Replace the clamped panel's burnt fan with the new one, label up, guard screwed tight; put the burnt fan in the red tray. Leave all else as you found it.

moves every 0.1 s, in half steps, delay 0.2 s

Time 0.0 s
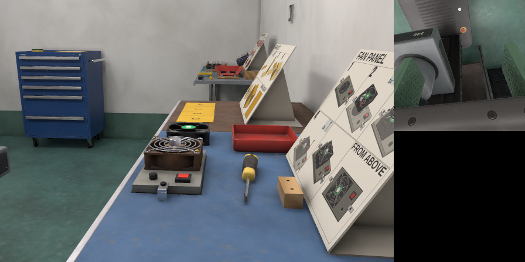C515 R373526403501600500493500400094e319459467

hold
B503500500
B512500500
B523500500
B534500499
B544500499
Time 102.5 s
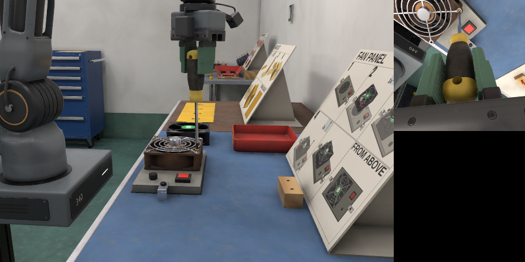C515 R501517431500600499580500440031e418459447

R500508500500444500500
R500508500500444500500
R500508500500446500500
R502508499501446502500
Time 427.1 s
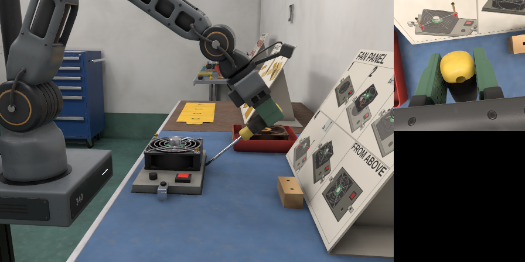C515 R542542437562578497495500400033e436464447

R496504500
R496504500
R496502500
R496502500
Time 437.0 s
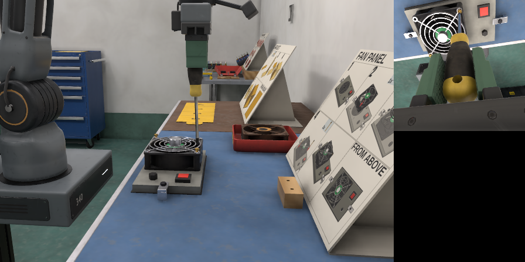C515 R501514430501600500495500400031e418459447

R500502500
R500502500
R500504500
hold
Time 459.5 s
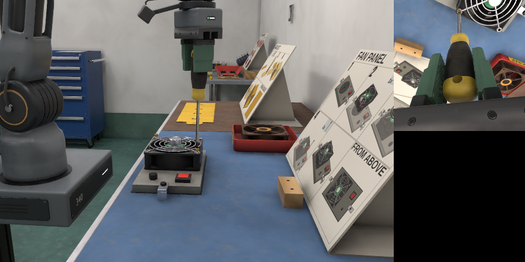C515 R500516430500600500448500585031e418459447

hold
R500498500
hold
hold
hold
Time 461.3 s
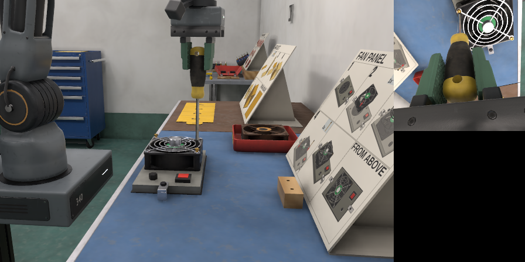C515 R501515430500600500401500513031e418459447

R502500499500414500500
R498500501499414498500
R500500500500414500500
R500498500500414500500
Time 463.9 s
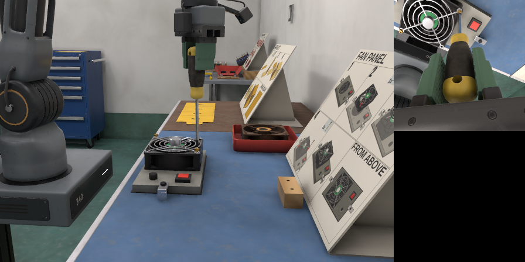C515 R502515431500600500557500418031e419459447

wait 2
R499502498
R499504498
R500504500
R500504500
R500504500
R500506500
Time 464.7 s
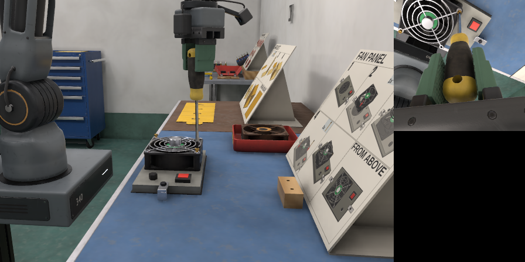C515 R502516431500600500557500418031e419459447

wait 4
R500504500
hold
R500506500
hold
R500508500
R499508498502510499500
R499508498502532499500
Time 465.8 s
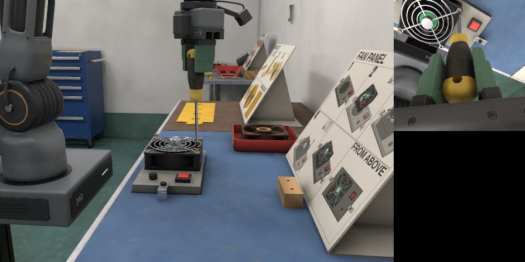C515 R501516430500600500557500418031e419459447

R500508500500548500500
R500506500500554500500
R500506500500556500500
R500508500500554500500
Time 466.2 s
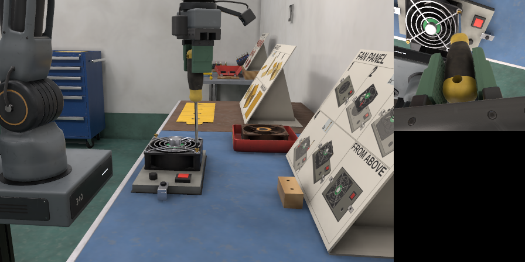C515 R501516430500600500535500406031e419459447

R500508500500554500500
R501508502500554500500
R501508502500554500500
R501508502500554500500
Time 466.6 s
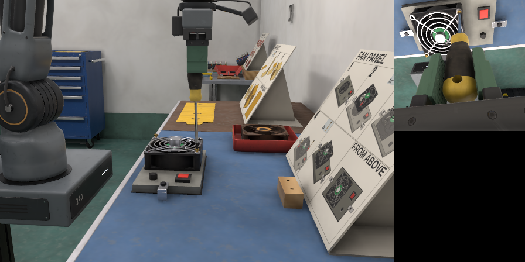C515 R501516430501600501496501400031e418459447

R501508502500556500500
R502508499501556502500
R502508499501554502500
R497508499502554499500
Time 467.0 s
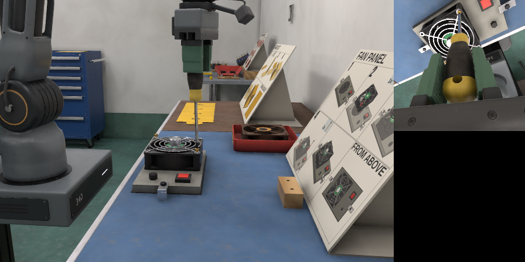C515 R501516430500600500457500410031e418459447

R498508501500554500500
R498508501500554500500
R502508499501554502500
R502508499501554502500
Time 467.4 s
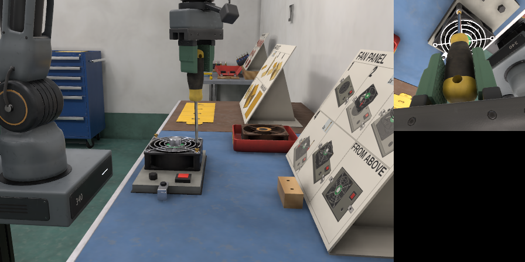C515 R501516430501600500425500434031e418459447

R502508499501554502500
R498508501500556500500
R498508501500556500500
R498508501500554500500
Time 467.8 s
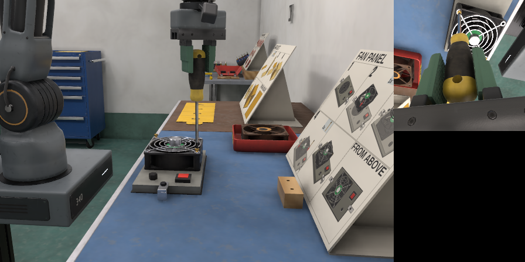C515 R501516430500600500405500468031e419459447

R502508499501554502500
R502508499501554502500
R502508499501554502500
R498508501500556500500
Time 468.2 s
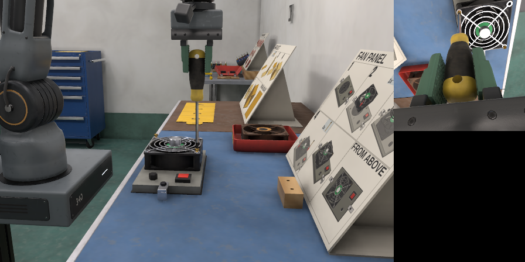C515 R500516430500600500400500508031e418459447

R498508501500556500500
R498508501500554500500
R502508499501554502500
R502508499501554502500
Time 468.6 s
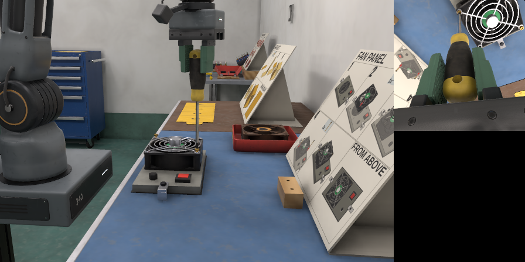C515 R500516430501600500411500546031e418459447

R502508499501554502500
R498508501500554500500
R498502501500542500500
R498498501500516500500
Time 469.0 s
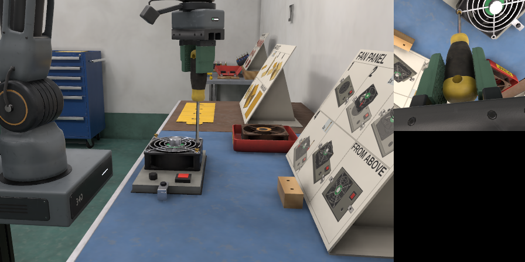C515 R500516430500600500436500577031e418459447

R502496499501498502500
R499496498500490500500
R499498498500492500500
R498498501
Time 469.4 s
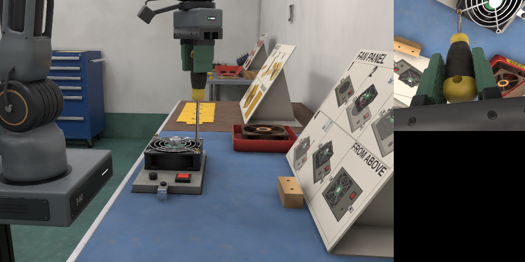C515 R500516430500600500444500583031e418459447

R500496500
R500494500
hold
hold
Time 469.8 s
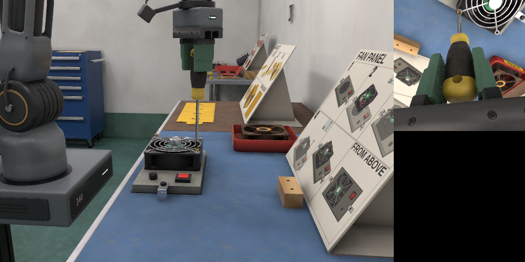C515 R500515430500600500442500582031e418459447

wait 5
R500500500500480500500
R500500500500446500500
R500500500500424500500
R500500500500416500500
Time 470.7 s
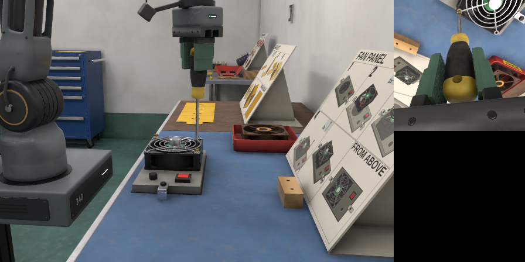C515 R500515430500600500438500578031e418459447

R500500500500414500500
R502500499500414500500
R502500499500416500500
R502500499500414500500
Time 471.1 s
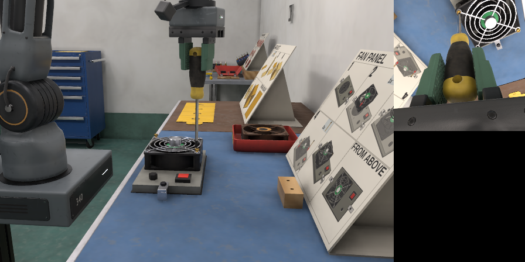C515 R500515430500600500404500529031e418459447

R500498500500414500500
R500498500500414500500
R496500501499414498500
R501500502500414500500
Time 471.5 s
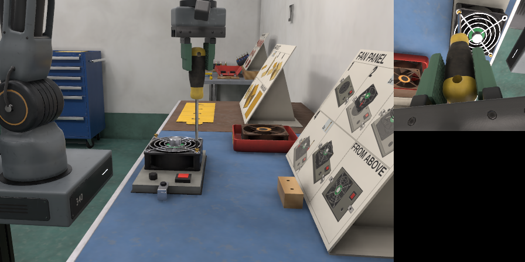C515 R501515430500600500406500467031e419459447

R500500500500414500500
R500500500500416500500
R498500501500414500500
R500498500500412500500
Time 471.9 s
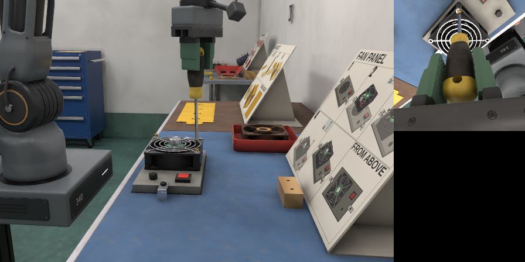C515 R501515430500600500445500417031e418459447

R502500499500414500500
R500500500500414500500
R500500500500414500500
R500498500500414500500
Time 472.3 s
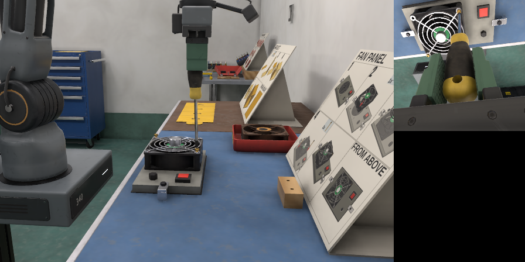C515 R501515430500600500506500400031e418459447

R500498500500434500500
R500500500500468500500
R500500500500492500500
hold
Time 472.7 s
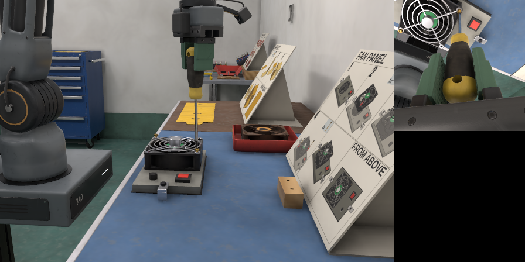C515 R501515430500600500560500420031e418459447

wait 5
R501498502
hold
hold
hold
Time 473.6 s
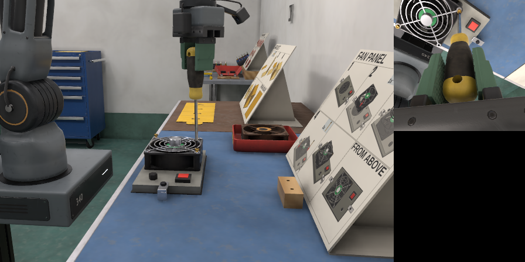C515 R501515431500600500563500422031e418459447

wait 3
R500500500
R500502500
R500504500
R499506498
R499506498
R500504500
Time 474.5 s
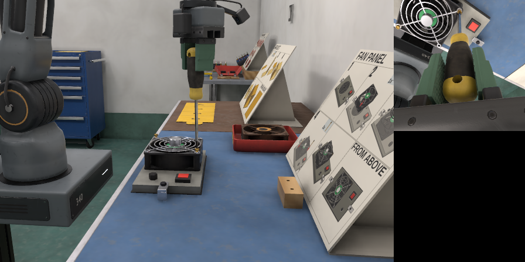C515 R501516431500600500563500422031e418459447

R501504502
R501506502
hold
R500504500
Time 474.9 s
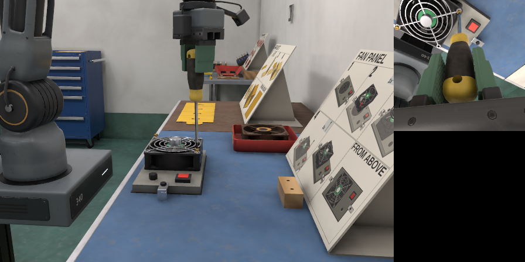C515 R501516431500600500563500422031e418459447

hold
R500504500
hold
R500506500
R500508500
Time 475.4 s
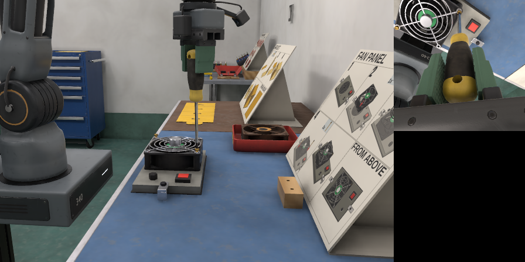C515 R501516431500600500563500422031e418459447

hold
R499508498502512499500
R499508498502532499500
R502508499501548502500
R502508499501554502500
R498508501500554500500
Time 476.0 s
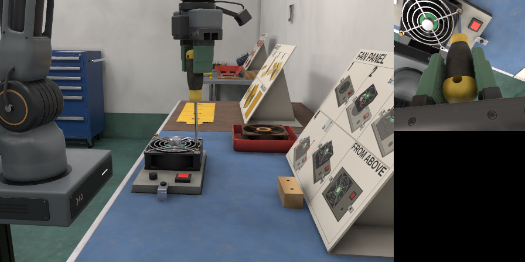C515 R501516430501600501550500414031e418459447

R500508500500554500500
R502508499501556502500
R502508499501554502500
R500508500500554500500
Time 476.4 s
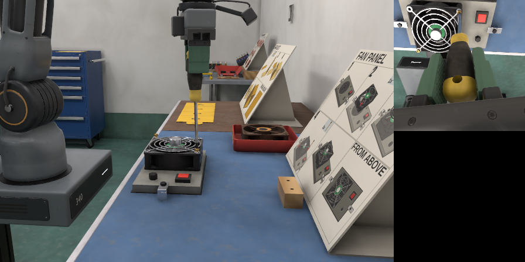C515 R501516430500600501513500401031e418459447

R500508500500554500500
R500508500500556500500
R500508500500556500500
R500508500500554500500
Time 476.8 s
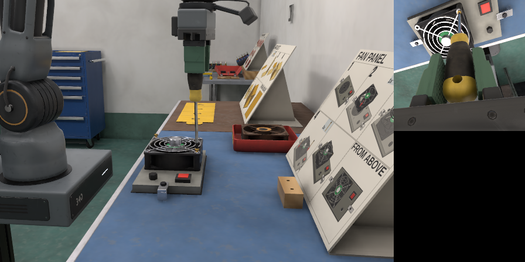C515 R501516430500600501473501404031e419459447

R502508499501554502500
R502508499501556502500
R498508501500556500500
R500508500500554500500
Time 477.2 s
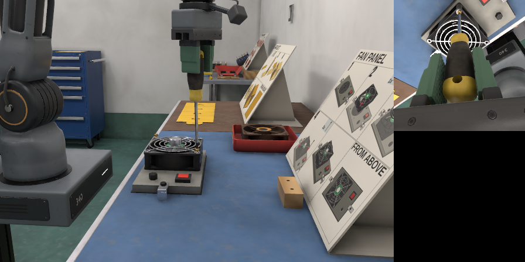C515 R501516430500600501438501422031e418459447

R500508500500554500500
R502508499501554502500
R500508500500554500500
R501508504498554501500
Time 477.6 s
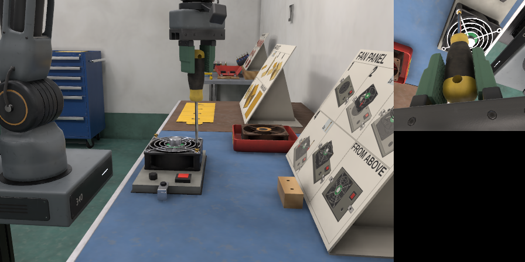C515 R501516430501600501412501453031e418459447

R501508504498554501500
R502508499501554502500
R499508498502556499500
R500508500500556500500
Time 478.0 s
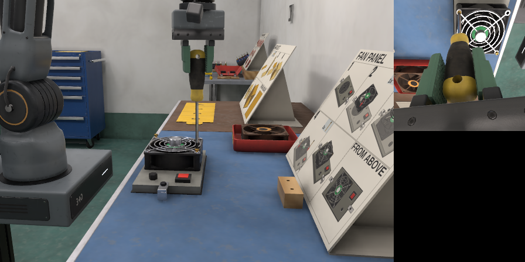C515 R501516430500600499400500490031e418459447

R500508500500554500500
R502508499501554502500
R500508500500554500500
R500508500500554500500
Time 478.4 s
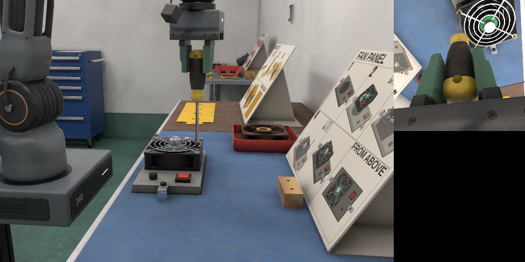C515 R500516430500600500405500530031e418459447

R500508500500554500500
R502508499501556502500
R502508499501556502500
R500502500500540500500
